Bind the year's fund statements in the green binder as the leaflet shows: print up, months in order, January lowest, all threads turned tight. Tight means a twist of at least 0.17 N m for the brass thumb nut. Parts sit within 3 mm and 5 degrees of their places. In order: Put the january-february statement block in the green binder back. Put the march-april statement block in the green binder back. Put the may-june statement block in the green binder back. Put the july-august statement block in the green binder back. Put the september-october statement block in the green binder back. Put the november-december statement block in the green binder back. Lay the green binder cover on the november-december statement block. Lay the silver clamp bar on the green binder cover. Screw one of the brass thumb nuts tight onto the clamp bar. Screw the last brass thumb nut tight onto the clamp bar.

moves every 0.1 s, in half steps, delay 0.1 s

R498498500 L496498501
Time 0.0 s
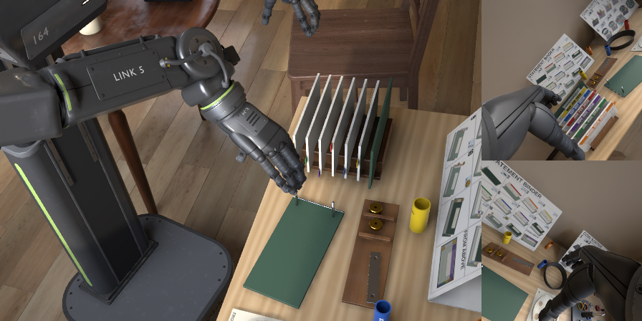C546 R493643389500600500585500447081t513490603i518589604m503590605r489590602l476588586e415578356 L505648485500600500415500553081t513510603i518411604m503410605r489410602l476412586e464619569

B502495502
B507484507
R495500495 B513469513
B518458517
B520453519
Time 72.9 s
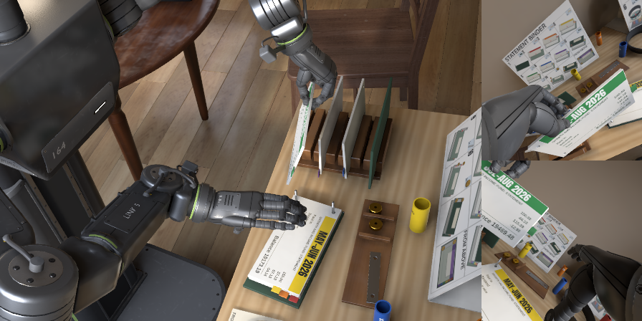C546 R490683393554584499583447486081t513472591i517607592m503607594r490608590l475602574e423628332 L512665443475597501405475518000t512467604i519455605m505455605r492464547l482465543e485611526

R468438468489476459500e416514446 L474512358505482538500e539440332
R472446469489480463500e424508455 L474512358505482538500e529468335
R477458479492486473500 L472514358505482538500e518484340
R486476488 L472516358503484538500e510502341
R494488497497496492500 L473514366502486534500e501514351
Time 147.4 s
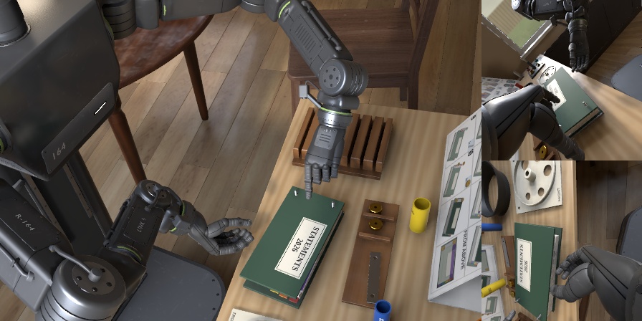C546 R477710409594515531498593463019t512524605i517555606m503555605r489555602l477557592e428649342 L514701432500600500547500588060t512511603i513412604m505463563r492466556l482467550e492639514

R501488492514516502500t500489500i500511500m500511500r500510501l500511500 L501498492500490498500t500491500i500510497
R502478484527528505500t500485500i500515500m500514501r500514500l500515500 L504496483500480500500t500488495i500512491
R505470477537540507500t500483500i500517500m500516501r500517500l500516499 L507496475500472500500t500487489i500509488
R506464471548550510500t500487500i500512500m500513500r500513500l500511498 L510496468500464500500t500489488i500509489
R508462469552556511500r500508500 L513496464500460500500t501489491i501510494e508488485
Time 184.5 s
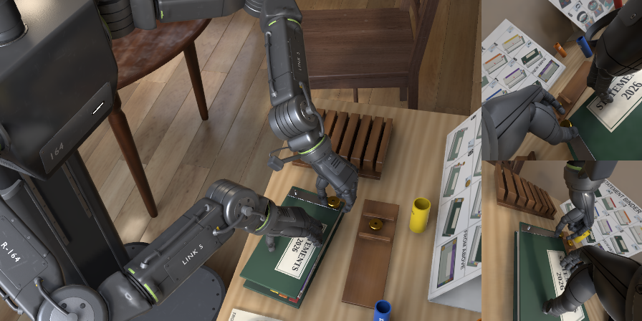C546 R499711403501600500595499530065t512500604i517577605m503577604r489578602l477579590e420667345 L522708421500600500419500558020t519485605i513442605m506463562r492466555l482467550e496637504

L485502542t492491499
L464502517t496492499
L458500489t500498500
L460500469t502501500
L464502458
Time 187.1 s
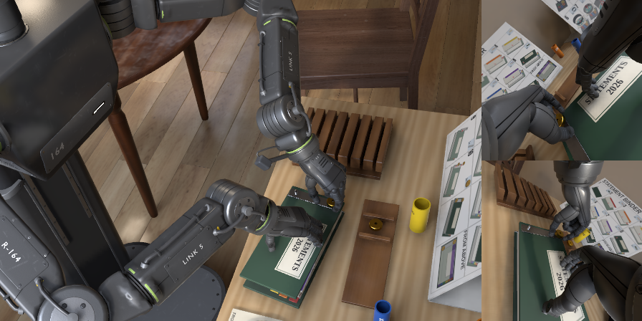C546 R499711403501600500595499530065t512499604i517577605m503577604r489578602l477579590e420667345 L517708420500600500419500559015t512480605i513440605m506463562r492466555l482467550e496637506

L541502509i499500500
L540500529
L535500540i500499500
L512500545t494497499
L483502543t492492499
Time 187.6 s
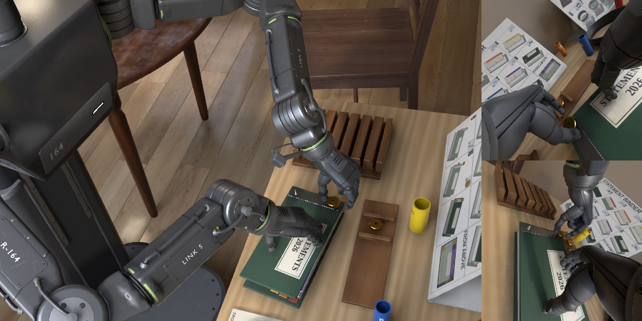C546 R499711403501600500595499530065t512500604i517578605m503578604r489578602l477579590e420667345 L524708423500600500419500559022t517487605i513442605m506463562r492466555l482467550e496637506

L464502517t496493499e493500521
L458502489t500498500e501500496
L462500469t501500500
L464500458
L490502455i502507499
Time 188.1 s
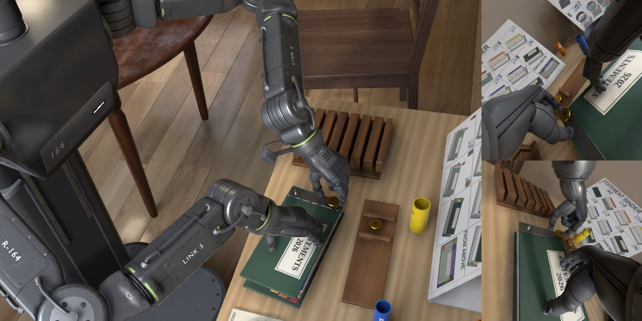C546 R499711403501600500595499530065t512499604i517577605m503576604r489578602l477579590e420667345 L518708424501600500419501559018t512480604i511435606m506463562r492466555l482467550e495637509

L519502459i502509499
L540500483i500503499
L543500508i499500500
L538500529
L533500540
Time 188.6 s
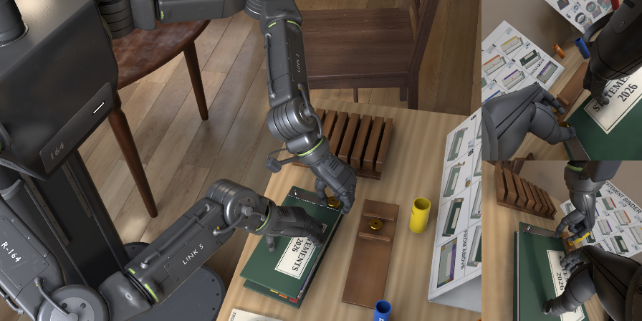C546 R499711403501600500595499530065t513499604i517577605m503577604r489578602l477579590e420667345 L521708419500600500419500559017t517482605i513442605m506463562r492466555l482467550e496638503

L512502547e490490536
L485502542t492492499
L464502517t495492499
L458500489t499498500
L460500469t501500500
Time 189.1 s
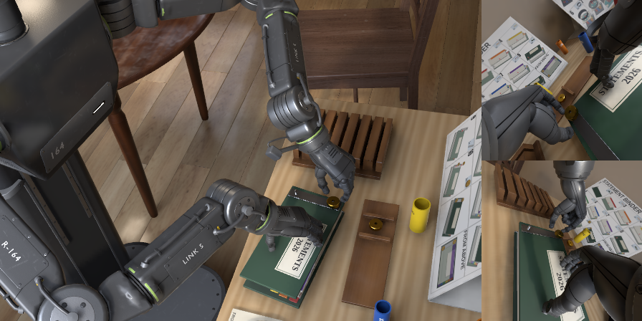C546 R499711403501600500595499530065t512499604i517577605m503577604r489578602l477579590e420667345 L521708426500600500419500559014t511479604i512441605m506463562r492466555l482467550e494636510

L464500458i501502500
L488502455t501501500
L519500459i502509499
L540500483i501504499
L543500508i500501500e501490504
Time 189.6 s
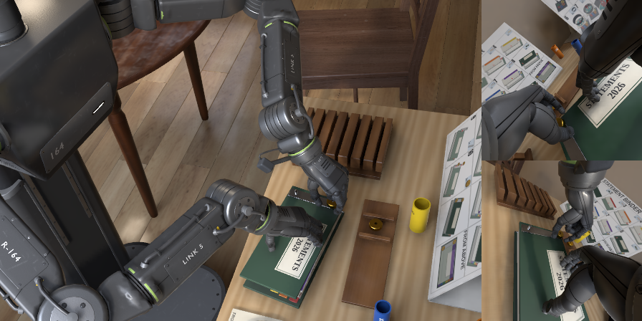C546 R499711403501600500595499530065t512499604i517577605m503577604r489578602l477579590e420667345 L518708419500600500419500559014t512480604i513442605m506463562r492466555l482467550e496638504

L540500529i499499500e496488519
L533500540e494486529
L512502545
L483502543t492491499
L464502517t495492499
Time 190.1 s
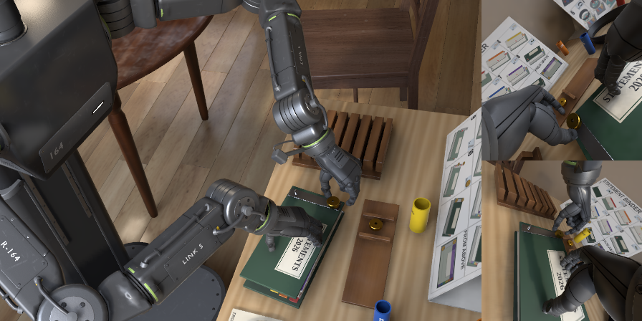C546 R499711403501600500595499530065t512500604i517577605m503577604r489578602l477579590e420667345 L524708425500600500419500559018t513483605i512442605m506463562r492466555l482467550e495636507

L458500489t499498500
L462500469t501501500
L464502458i501502500
L488502455
L519500459i502509499
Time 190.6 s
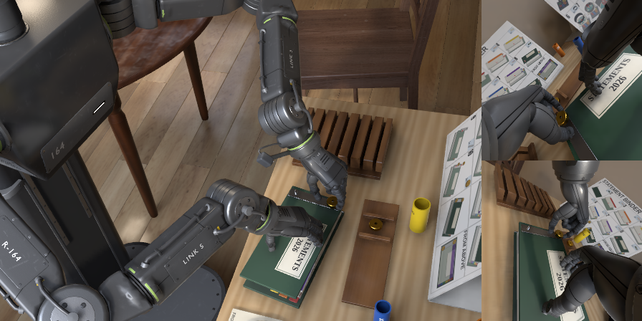C546 R499711403501600500595499530065t512499604i517577605m503577604r489578602l477579590e420667345 L517709422500600500419500559017t512480604i512437606m506463562r492466555l482467550e495638507

L540500483i501504500
L543500508i500501500e501490504
L540500529i499499500e496490519
L537500538e494488529
L530502532t494496500e495494521
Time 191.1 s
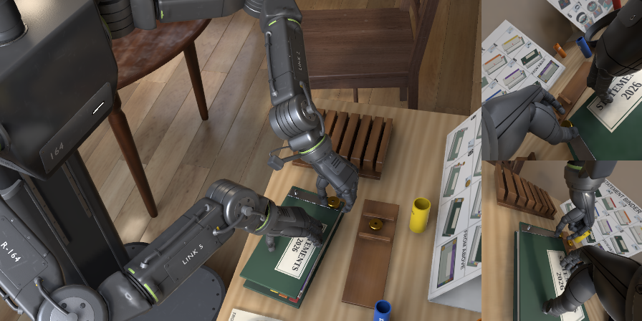C546 R499711403501600500595499530065t513500604i517578605m503577604r489578602l477579590e420667345 L523708421500600500419500559021t519486605i513442605m506463562r492466555l482467550e496637504

Lt492491499e498494512
Lt495489499
hold
Lt501499500
Lt502502500
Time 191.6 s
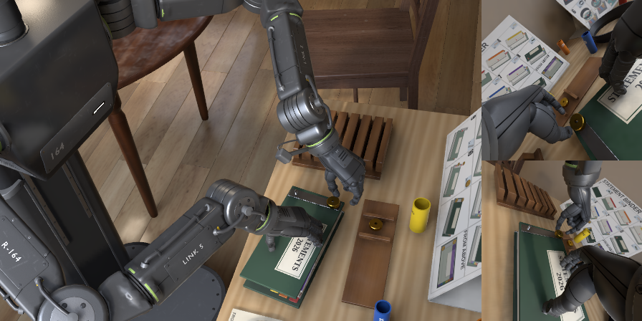C546 R499711403501600500595499530065t512499604i517577605m503577604r489578602l477579590e420667345 L526709424500600500419500559012t510477604i512442605m506463562r492466555l482467550e495636507

L491500507
L473500522500498500500t501502500
L458500520
L456500500
L459500477
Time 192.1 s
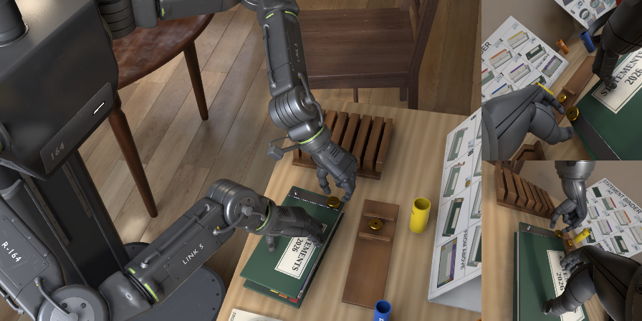C546 R499711403501600500595499530065t512499604i517577605m503577604r489578602l477579590e420667345 L521708427500600500419501558015t512480604i512442605m506463562r492466555l482467550e494636510

L461502463
L476502455i501504500
L504502453i502509499
L532500470i502509499
L542500497i500502500e504490487
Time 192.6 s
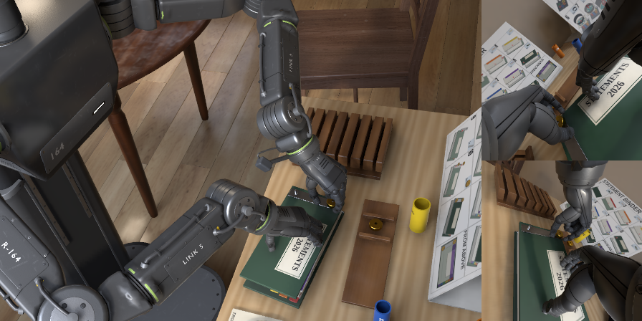C546 R499711403501600500595499530065t512499604i517577605m503577604r489578602l477579590e420667345 L517708419500600500419500558015t512480604i513441605m506463562r492466555l482467550e496638505

L541500521
L539500535i499498500
L524500543t496497500i500499500
L498502547t493493499
L472502530t494490499
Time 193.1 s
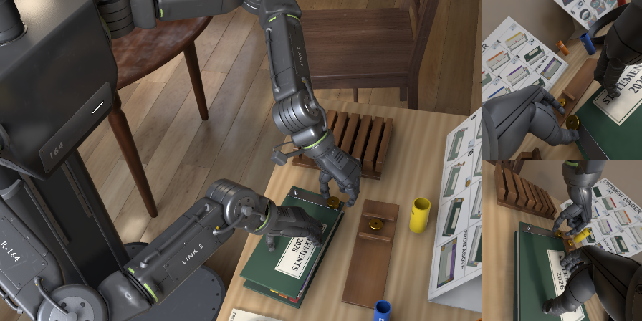C546 R499711403501600500595499530065t512500604i517578605m503577604r489578602l477579590e420667345 L524708424500600500419500558020t514485605i513441605m506463562r492466555l482467550e495637506

L460502501t499497499
L459500477t501500500
L461500463
L476500455
L504500455i502509499e512500456
